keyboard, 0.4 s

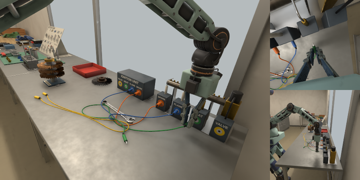R 208 322 412, -1 100 -1, 67 0 -75, 10. Base. Camera 390, 2 45 89, 100 -5 0

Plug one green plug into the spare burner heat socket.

> d16 f10 w8 q3 x10
